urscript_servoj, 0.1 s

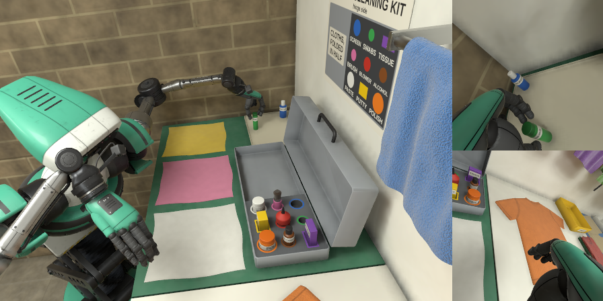R joints 122 40 -58 121 -103 112 -108, 488 -92 173, 0 0 -100, 100 0 0, 96, tips 15 -12 123, 21 106 124, 4 106 125, -13 107 122, -28 104 102. L joints 92 127 -62 102 76 -73 51, 328 706 77, 0 1 -100, -36 -93 -1, 34, tips 15 -22 125, 23 -71 125, 6 -72 125, -10 -40 66, -22 -39 60. Torso joints 67. Base. Camera 967 -340 707, -52 66 -55, 82 56 -10
servoj([2.1231, 0.7009, -1.0046, 2.1099, -1.7947, 1.9510, -1.8844]) # right
rq_move(0) # right
set_thumb([0.015, -0.012, 0.123]) # right
set_index([0.021, 0.106, 0.124]) # right
set_middle([0.004, 0.106, 0.125]) # right
set_ring([-0.013, 0.107, 0.122]) # right
set_little([-0.028, 0.104, 0.102]) # right
servoj([1.6121, 2.2083, -1.0873, 1.7772, 1.3262, -1.2708, 0.8817]) # left
rq_move(163) # left
set_thumb([0.015, -0.022, 0.125]) # left
set_index([0.023, -0.071, 0.125]) # left
set_middle([0.006, -0.072, 0.125]) # left
set_ring([-0.010, -0.040, 0.066]) # left
set_little([-0.022, -0.039, 0.060]) # left
set_torso([0.067])
set_base([0.000, 0.000, 0.0000])

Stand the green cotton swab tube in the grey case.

servoj([1.6133, 2.2119, -1.1090, 1.7867, 1.3197, -1.2523, 0.8933]) # left
set_thumb([0.014, -0.023, 0.125]) # left
set_ring([-0.010, -0.041, 0.066]) # left
set_little([-0.021, -0.039, 0.060]) # left
set_base([0.000, 0.000, -0.0001])
